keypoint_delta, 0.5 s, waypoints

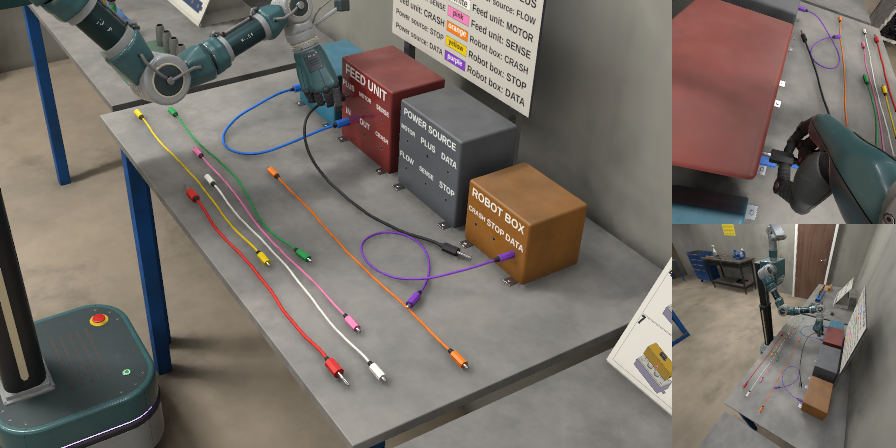R -6 889 1753, 22 92 33, 30 26 -92, 2, tips 16 37 106, 18 62 106, 6 45 63, -10 43 56, -22 42 51. Base. Camera 989, 0 57 82, 100 0 0

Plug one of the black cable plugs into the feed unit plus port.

R507498506506500496503498504t505522485i505478487m500500500r500500500l500500500 B500500500
